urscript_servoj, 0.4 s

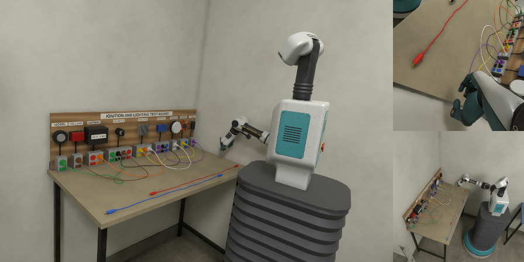R joints 18 51 88 50 -76 -77, 485 -565 86, 24 -59 -77, 45 77 -45, 10, tips 18 30 106, 18 65 108, 6 43 74, -10 40 66, -21 39 60. Torso joints 339. Base. Camera -131 972 555, 48 -85 -22, -85 -51 12
servoj([0.3108, 0.8874, 1.5421, 0.8804, -1.3330, -1.3502])
rq_move(229)
set_thumb([0.018, 0.030, 0.106])
set_index([0.018, 0.065, 0.108])
set_middle([0.006, 0.043, 0.074])
set_ring([-0.010, 0.040, 0.066])
set_little([-0.021, 0.039, 0.060])
set_torso([0.339])
set_base([0.000, 0.000, 0.0000])

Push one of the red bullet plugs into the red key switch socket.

servoj([0.1637, 0.9197, 1.6783, 0.7741, -1.2408, -0.9496])
set_middle([0.006, 0.044, 0.074])
set_base([0.000, 0.000, -0.0002])
